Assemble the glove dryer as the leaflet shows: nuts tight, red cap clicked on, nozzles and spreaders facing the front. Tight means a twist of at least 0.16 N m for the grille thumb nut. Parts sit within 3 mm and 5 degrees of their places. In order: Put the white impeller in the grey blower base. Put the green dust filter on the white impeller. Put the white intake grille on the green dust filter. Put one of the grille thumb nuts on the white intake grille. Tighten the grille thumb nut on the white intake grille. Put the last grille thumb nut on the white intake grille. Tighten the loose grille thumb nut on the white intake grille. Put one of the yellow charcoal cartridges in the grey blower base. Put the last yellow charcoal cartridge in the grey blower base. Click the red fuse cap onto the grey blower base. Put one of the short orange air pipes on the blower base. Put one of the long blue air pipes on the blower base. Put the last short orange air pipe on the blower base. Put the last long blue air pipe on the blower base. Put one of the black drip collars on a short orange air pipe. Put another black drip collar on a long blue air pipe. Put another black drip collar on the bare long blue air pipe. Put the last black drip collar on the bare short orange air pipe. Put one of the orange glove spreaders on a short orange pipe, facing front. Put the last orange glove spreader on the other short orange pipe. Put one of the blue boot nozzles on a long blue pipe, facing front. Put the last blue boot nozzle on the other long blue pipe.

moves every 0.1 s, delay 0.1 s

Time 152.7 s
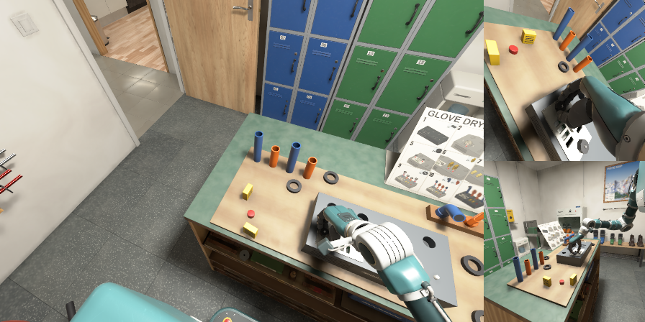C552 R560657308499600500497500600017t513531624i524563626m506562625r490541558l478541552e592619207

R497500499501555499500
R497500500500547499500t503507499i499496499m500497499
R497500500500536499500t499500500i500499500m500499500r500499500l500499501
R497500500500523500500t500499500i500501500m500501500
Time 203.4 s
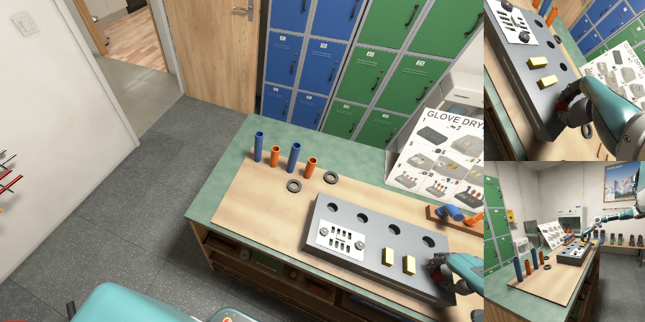C552 R628659278507600507488494599016t515531624i524562625m506562625r490543556l478541551e602594178

hold
hold
R499506500
R499503500
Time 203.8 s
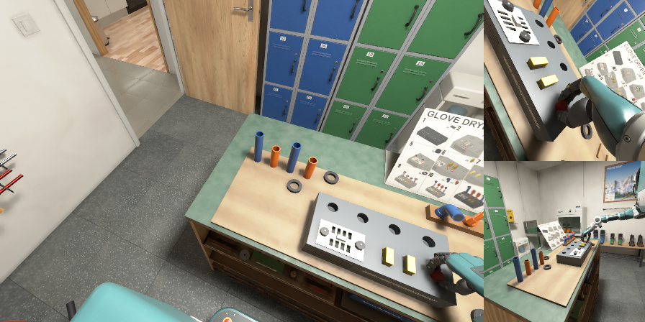C552 R629659279507600507487494599016t515531624i524562625m506562625r490543556l478541551e603594178

R498500500
R498498501
hold
hold
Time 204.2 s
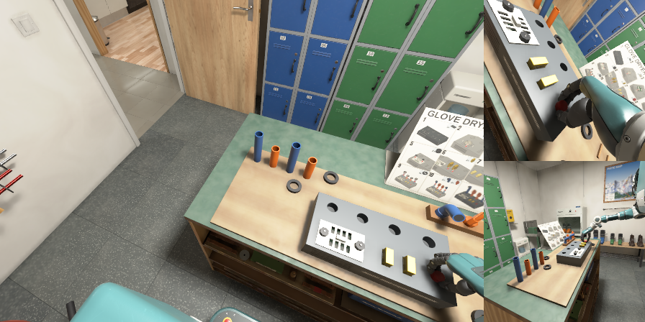C552 R628659278506600506487495599016t515531624i524562625m506562625r490543556l478541551e602594177

hold
R498492500
R497486500501500499500
R497488500
R498495500
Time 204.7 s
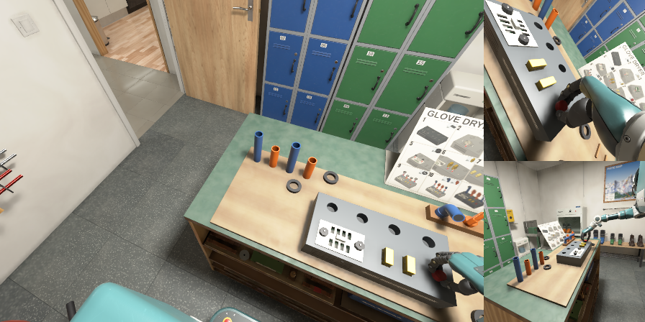C552 R628657278506600507487494599016t515531624i524562625m506562625r490543556l478541551e602592176

hold
hold
hold
hold
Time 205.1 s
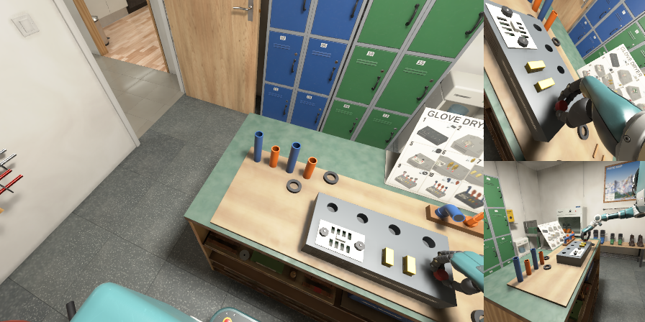C552 R628655278507599507487494599016t515531624i524562625m506562625r490543556l478541551e602592176

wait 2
R498502500
R498504500
R499505499
R499504499
R499504500
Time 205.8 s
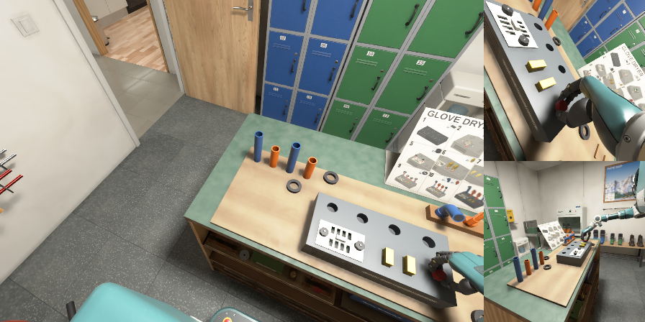C552 R628657278507599507487494599016t515531624i524562625m506562625r490543556l478541551e602593176

R499504500
R499504499
R499506500
hold
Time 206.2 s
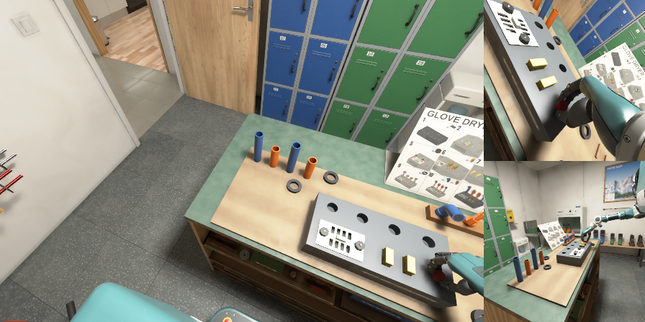C552 R628658278507599507487494599016t515531624i524562625m506562625r490543556l478541551e602594177

hold
hold
R498499500
R498498500
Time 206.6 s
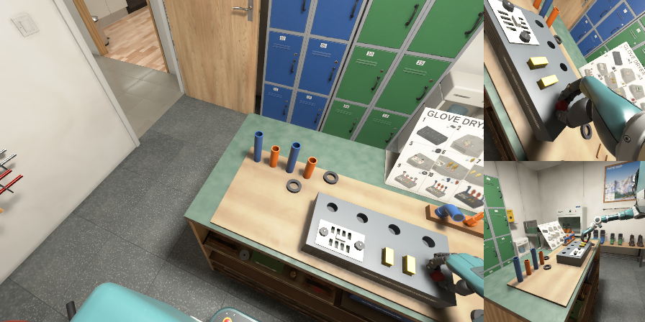C552 R628659278507599507487494599016t515531624i524562625m506562625r490543556l478541551e602594177

R498497500
R498496500
hold
hold
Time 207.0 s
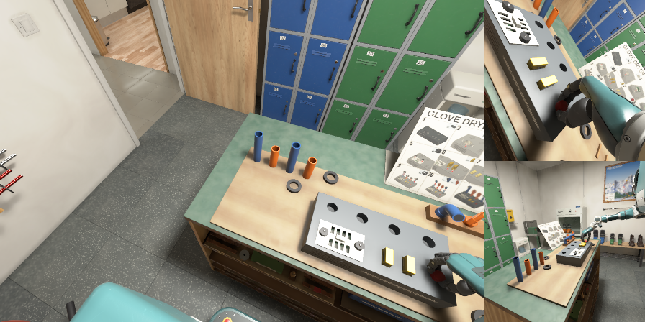C552 R628659278507599507487494599016t515531624i524562625m506562625r490543556l478541551e602594177

hold
R498498501
R498497501
hold
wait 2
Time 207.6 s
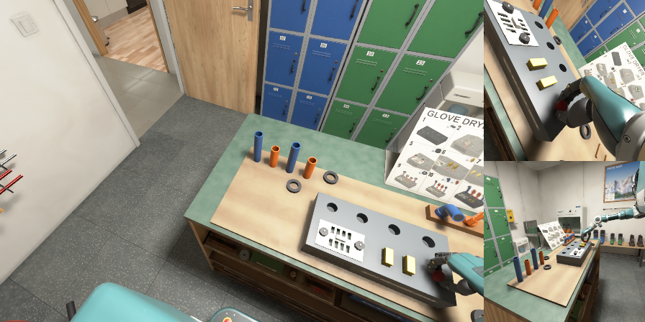C552 R628658278507599507487494599016t515531624i524562625m506562625r490543556l478541551e602593177

hold
hold
R499501499
R499502499
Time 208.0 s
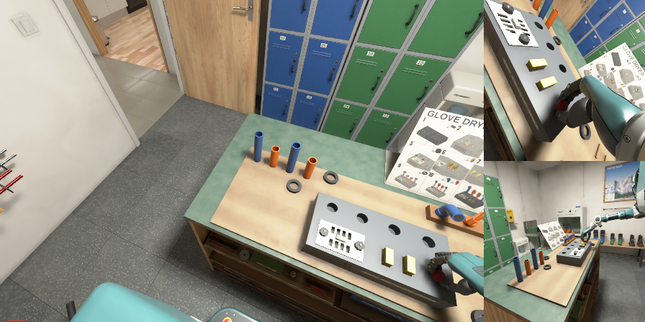C552 R628658278507599507487494599016t515531624i524562625m506562625r490543556l478541551e602593177

R499503499
R499504500t502522492i498490496m500490496
Rt501508498i499496499m500497499
R499500500t500499500i500501500m500501500
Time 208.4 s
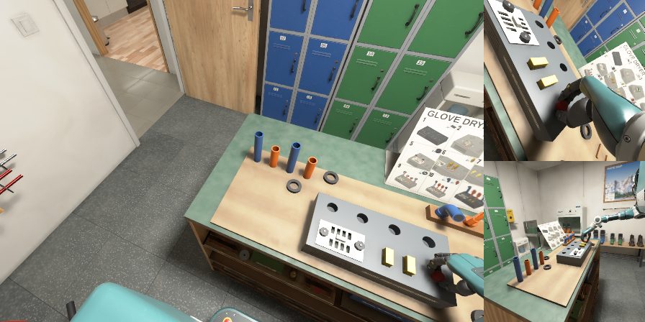C552 R628659278507599507487494599016t515531624i525562625m506562625r490543556l478541551e602594177

Rt500499500i500501500m500501500
Rt500499500i500502500m500502500
Rt500498500i500502500m500502500
Rt500496500i500504500m500504500r500499501l500499501
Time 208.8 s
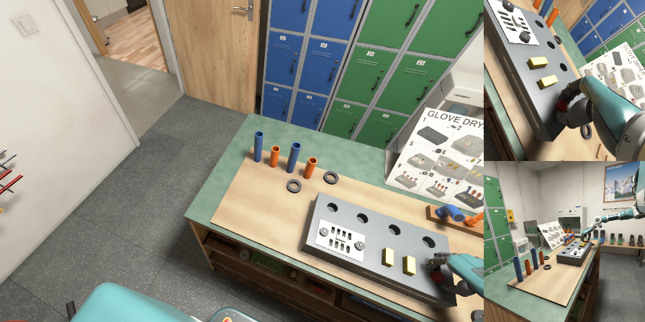C552 R628659278507599507487494599021t515528624i525565625m506564626r490543556l478541551e602594177

Ri499503500m500504500r500500503l501497503
Rr500499504l501498505
Rt501500500m501501500r500497505
Rr500498506
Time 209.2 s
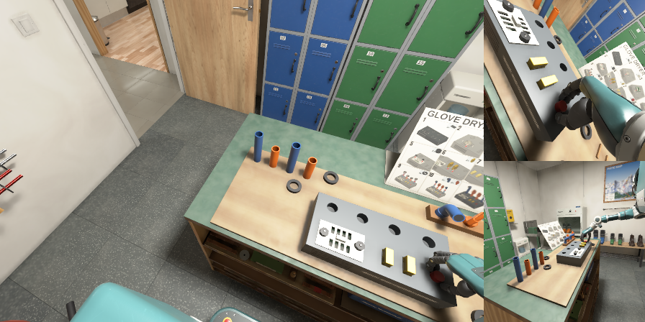C552 R628659278507599507487494599028t515525624i524568626m506568626r490542560l479539554e602594177

R499499500498500502500l500500502
R499498500496500504500r500501503
R499497501495500505500r500500502l500500502
R499497501495500504500
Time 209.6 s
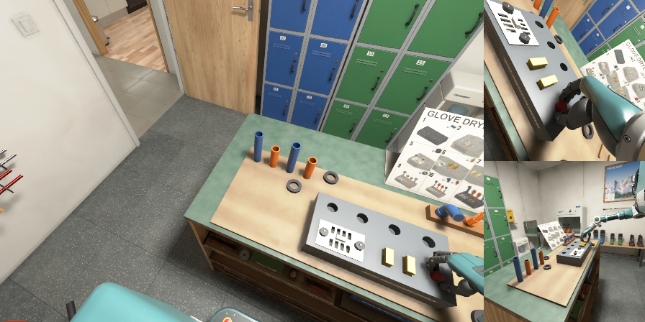C552 R628659278504600505487496599027t515526624i524568626m507568626r490540565l478539557e603593178

Rl501500502
R499498500499500501500t500503500i500497500m500497500
Rt500505500i500494500m500494500
hold
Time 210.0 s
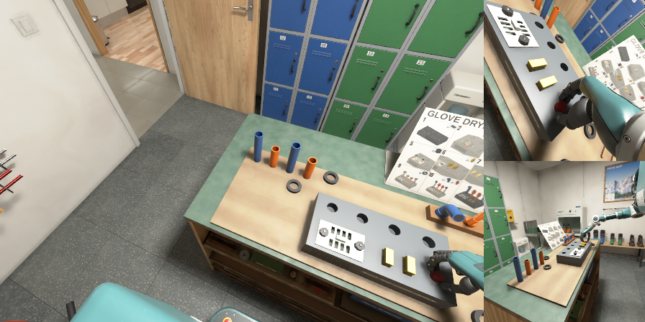C552 R628658278500600500487500599026t515526624i524568626m507568626r490540566l479539559e605592180

Rt500502500i500494500m500494500
Rt500506498i499497499m500497498
R499500499t501517494i498492497m499493496r500500498l500500498
Rt503528490i498488495m499489494r500500497
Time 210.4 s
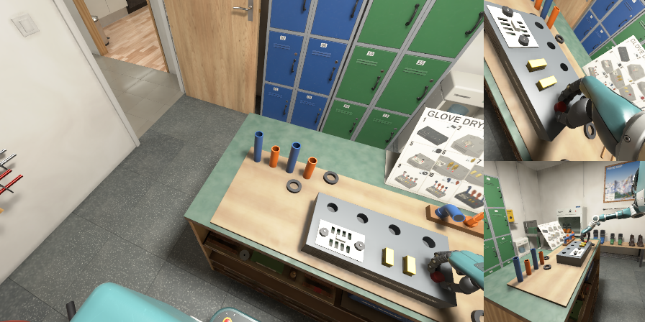C552 R628658278500600500487500599020t515528625i524563626m507563626r490540566l479539559e605592180

Rt503528489i498486495m499488494l501500497
Rm500487495r500500497
Rr500500497l501501498
R498500500l500500498
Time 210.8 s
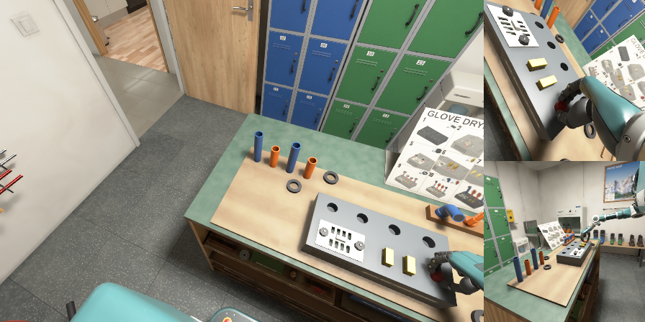C552 R628658278500600500487500599017t515531624i524563625m507563625r490540562l479539556e605592180

R498502500r500500497l500500498
R498504499
R498506499r500501497l500501498
R499507499
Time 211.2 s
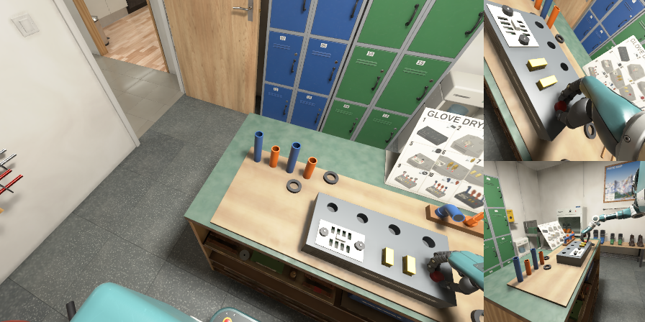C552 R628659278500600501487499599017t515531624i524563625m507563625r490540559l479539554e605593180

R499509499
R498510499r500501498l500501499
R498511499
R499500500
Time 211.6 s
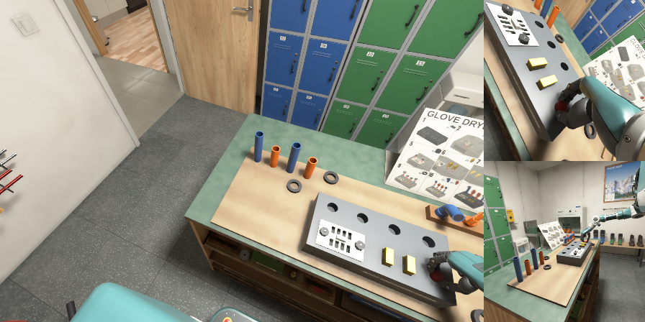C552 R629659279501600501487499599017t515530624i524563625m507562625r490541557l478541552e605593181

Rr499501499l500501499
R499501500
hold
hold
hold
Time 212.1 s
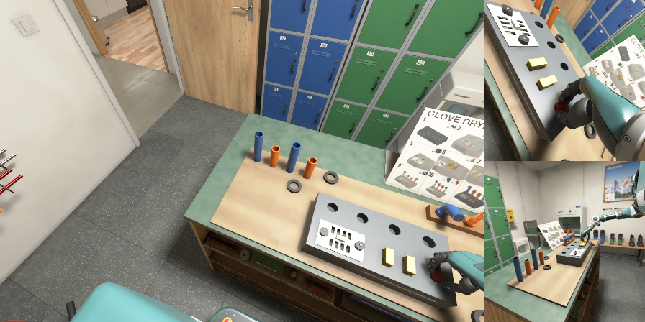C552 R628659278500600500487500599017t516530624i524563625m507562625r490542556l478542551e605593181

R498499499
R498498499
R498497499
R498496499
hold
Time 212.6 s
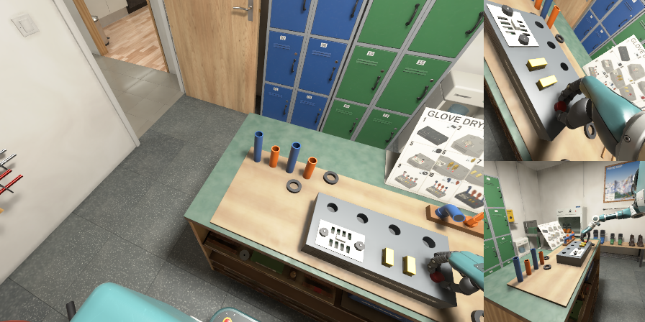C552 R628659278500600500487500599017t516530624i524563625m507562625r490542556l478542551e604592180

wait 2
Rt501514496i499493498m499493497
R498496500t500499500i500499500m500499500
R498495500i500501500m500501500
Rt500499500i500502500m500502500
R498497499t500499500i500502500
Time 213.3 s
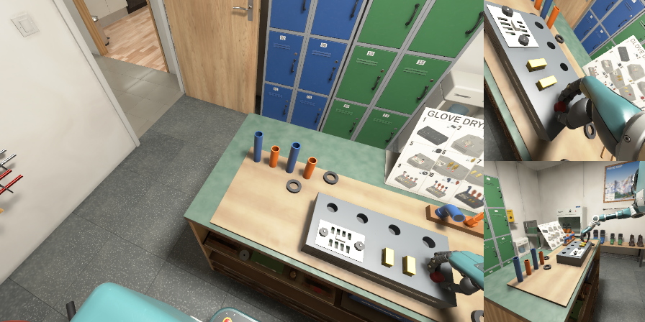C552 R628658278500600500487500599021t515528624i524564626m507563626r490542556l478542551e604592180

R498497499t500498500i500503500m500503500
R498487500t500493500i500507500m500508500r500500503l500499503
R495478504t500498500i499502500m500503500r500499504
R485477518t500494500i499506500m500507500r501497505l501498506
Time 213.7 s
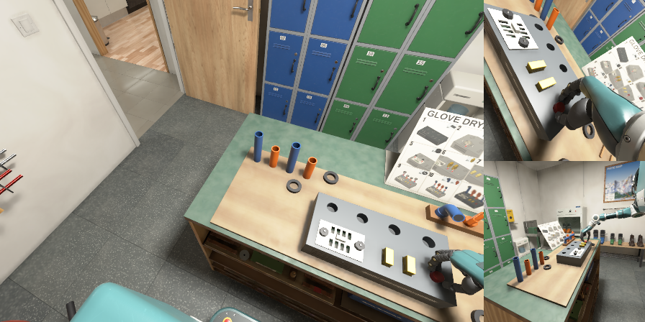C552 R628656278500600500487500599027t515526624i524568626m507567626r490542556l478542551e605591180

R475483533500501500500t500494500i500506500m500506500r500499505l501499503
R468490545r500500504l500500503
R465496549i500503500r500501503l500500502
R464499550r500500502
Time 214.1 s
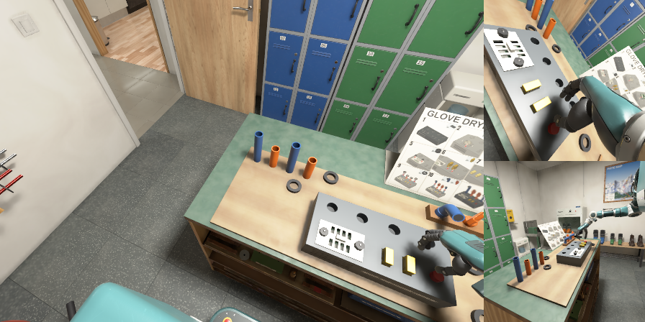C552 R621649287500600500487500599039t515520624i524574626m507574626r490540562l478540556e608592187

R464499549500501500500r500500502
R464499549l501500501
R464500549
R464500549r500500501
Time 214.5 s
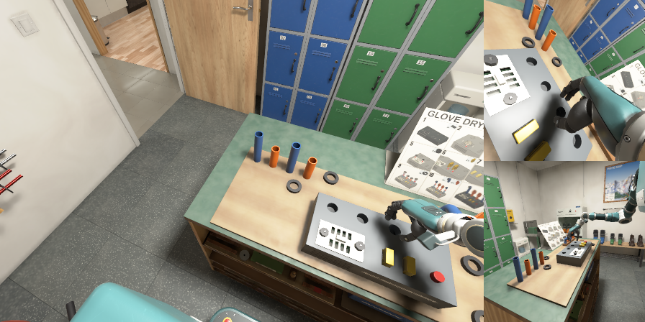C552 R605648310500600499488501599043t515517624i524576626m507576626r490540565l478540558e606604205

R464499549l500499501
R464499549
R464499550
R464499550501501500500
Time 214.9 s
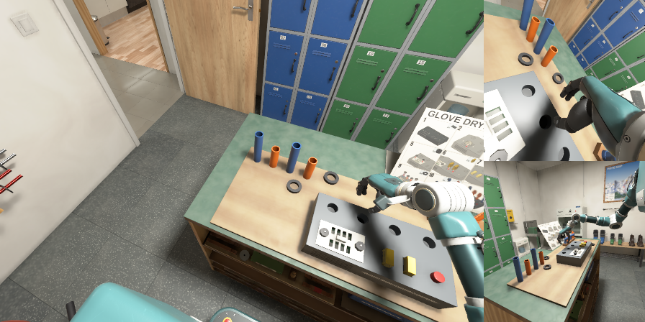C552 R591648330500600499487501599043t515517624i524576626m507576626r490540566l479539559e599612225

R464499550
R464499549
R465499549
R466499547
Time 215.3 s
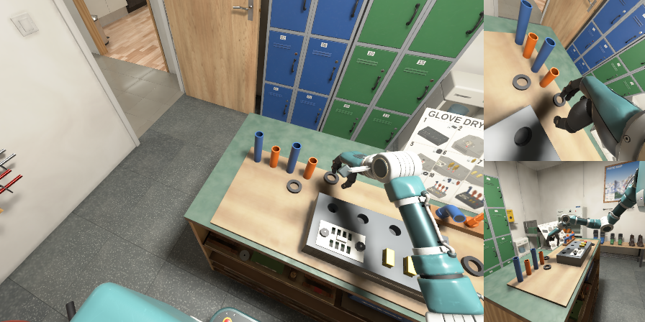C552 R577648351500600500488500599043t515517624i524576626m507576626r490540566l479539560e590614246

R469499543
R476499533
R484499521500501500500
R492499510
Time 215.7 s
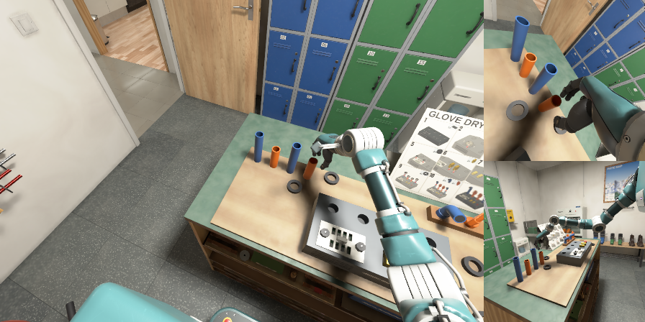C552 R565647368500600500488500599043t515517624i524576626m507576626r490540566l479539560e580611263

R496499504
R498499501
hold
hold
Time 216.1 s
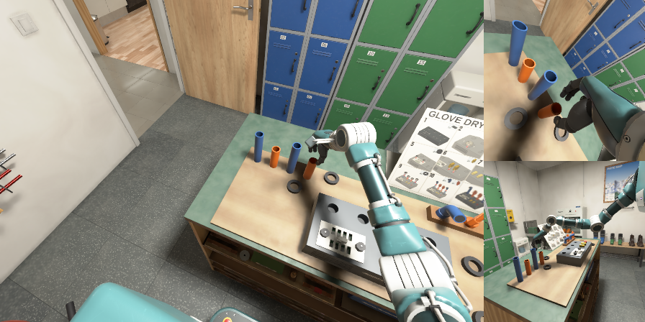C552 R563647371500600499489501599043t515517624i524576626m507576626r490540566l479539560e577610266

hold
R498500499
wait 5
R499499499
hold
hold
R499510499
R499519499
R499523498
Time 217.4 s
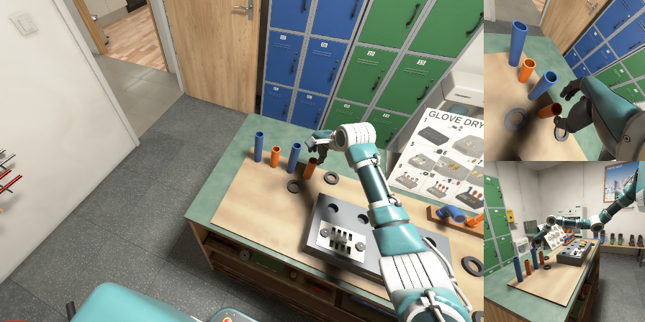C552 R563648371500600500489500599043t515517624i524576626m507576626r490540566l479539560e577610266

R499518499501499500500t500503501i500497500m500497500
R499513499t500505501i500494500m500494500
R499507499t500505500
Rt500506500i500494500m500494500
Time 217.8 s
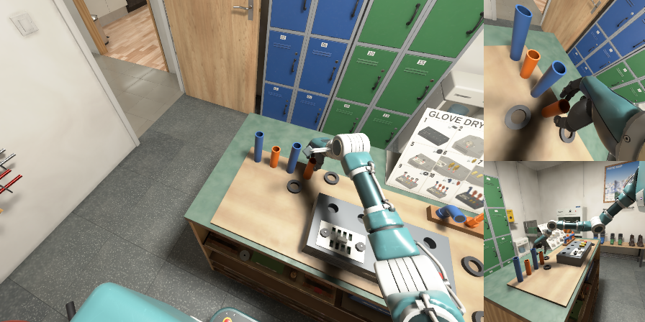C552 R563657371500600500488500599038t515520625i524573626m507573626r490540566l479539560e576612264

R499501499t500506500i500494500m500494500
Ri500494500m500494500
Rt500500499i500496500m500494500
Rt500506498i500497499m500498499
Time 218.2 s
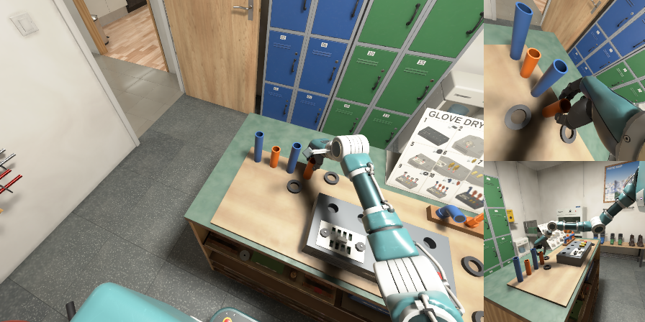C552 R563657371500600500488500599027t515524625i524567626m507567626r490540566l479539560e576612264

Rt501512497i499496498m499497498r500500497l500501498
Rt501517496i499495498m499496497l501500497
Rt501515497m499494498r500500497l501501497
R499497499i499493498m500494498r500500497l501501498
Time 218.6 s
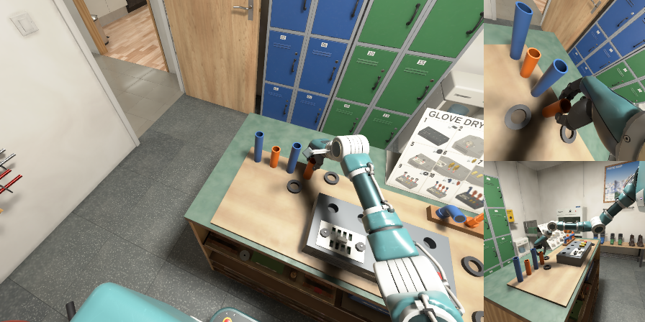C552 R563657371500600500488500599025t515526624i524566625m506566625r490540564l479540558e576612264

R499487499t501513497r500500497l501500498
R499475499r500500497l500500498
R499465498
R502463494501500500500r500501497l500500498
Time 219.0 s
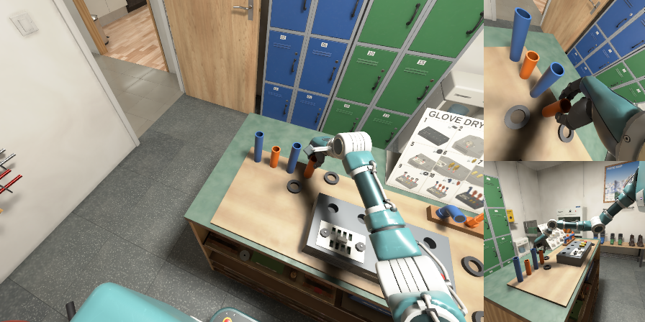C552 R563653371500600500488500599025t515526624i524566625m506566625r490540561l479540555e577611264

R510467484502500500500
R520474473503500500500r500501497l500501498
R529483460504500500500
R534489453505500500500
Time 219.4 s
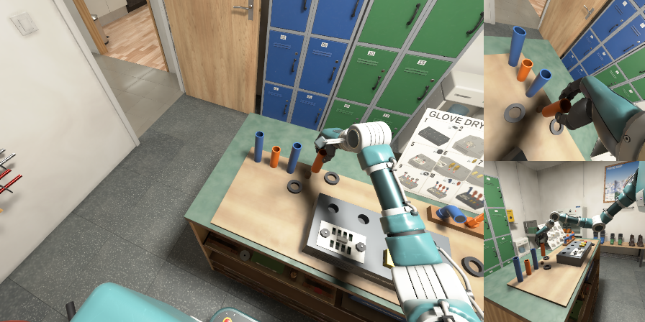C552 R568640365500600503488497599025t515526624i524566625m506566625r490541558l479540553e583611259

R537493449505500501500r499501499l500501499
R537493450505500501500
R537493450505499501500
R536493450505499501500
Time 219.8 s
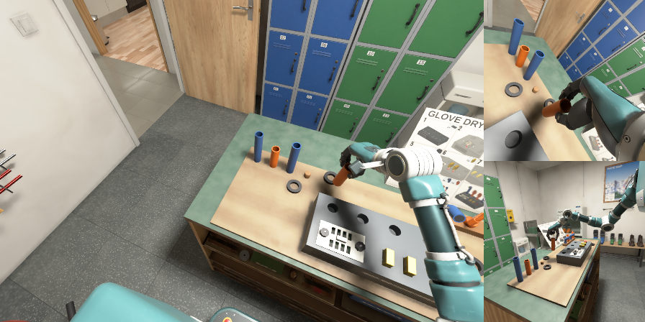C552 R583636346499599511489489599025t515526624i524566625m506566625r490542556l478542552e594613238

R537493450505500501500
R537493450505500500500
R537493450505500500500e514481442
R536493451505499501500e510478444
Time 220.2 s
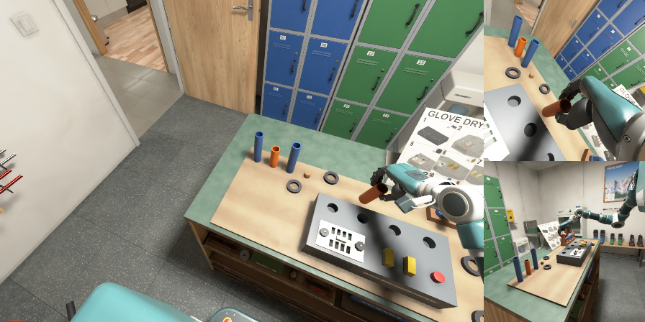C552 R598634327498598518489482598025t515526624i524566625m506566625r490542556l478542551e603609214

R534497454505499501500
R531503459504500500500
R520511473502500500500
R508515488
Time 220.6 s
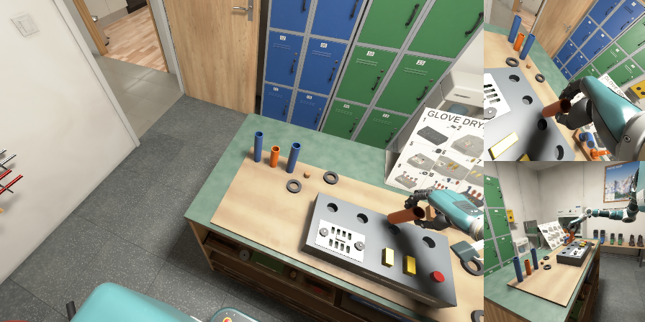C552 R613633308497597525489474596025t515526624i524566625m506566625r490542556l478542551e605600193

R501513498
R499507500
hold
R498500499
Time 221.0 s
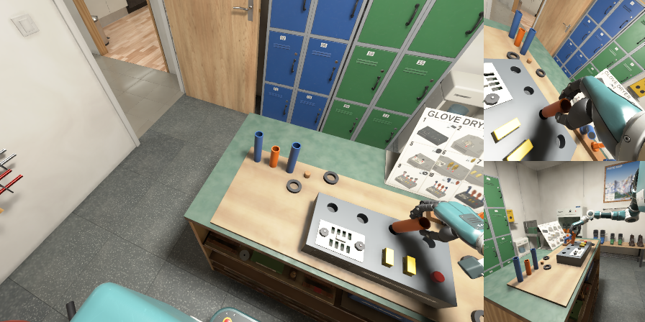C552 R616638305497597526489474596025t515526624i524566625m506566625r490542556l478542551e604600190

hold
hold
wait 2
R498502500
R498504500
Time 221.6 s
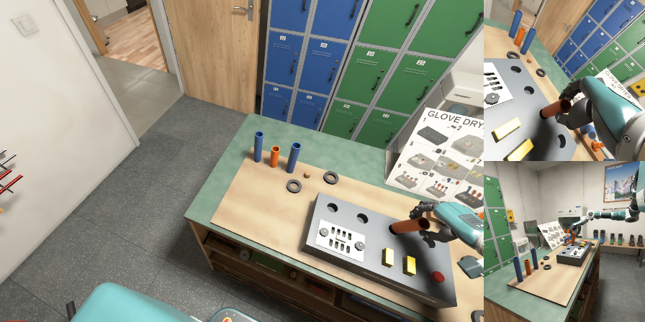C552 R616638305497597526489474596025t515526624i524566625m506566625r490542556l478542551e604600190

R498505500
R498505500
R498505499
R498503498
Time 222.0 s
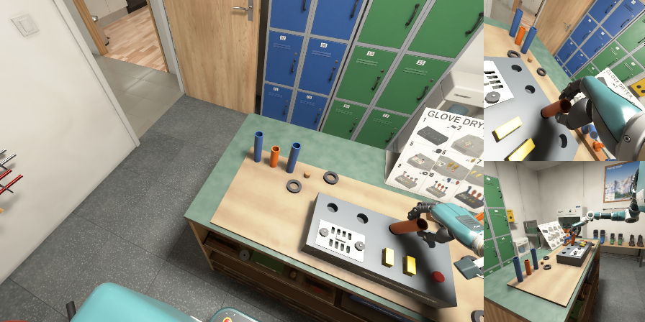C552 R616640305497597526488474596025t515526624i524566625m506566625r490542556l478542551e604601191

R499502496
R499502498498500499500
R499502502495500499500
R498502505493500499500
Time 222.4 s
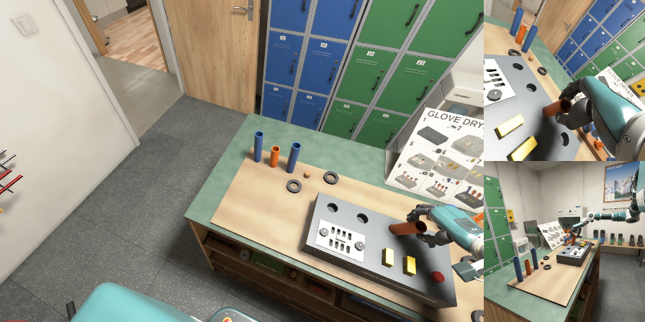C552 R616642305497597525488475596025t515526624i524566625m506566625r490542556l478542551e603602190

R498502506492500499500
R498502506493500499500
R498502505493500499500
R498502504495500499500
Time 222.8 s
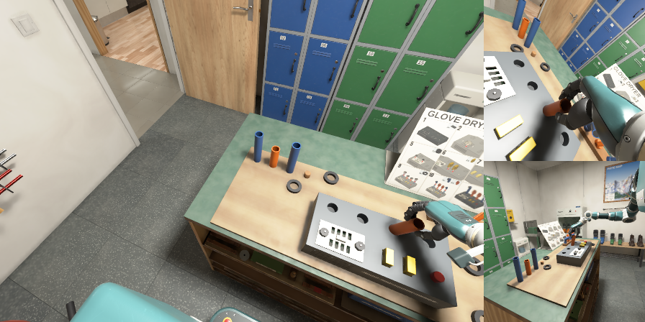C552 R616643307498599515488484598025t515526624i524566625m506566625r490542556l478542551e606601196

R498502502497501500500
hold
hold
R498504502496500499500
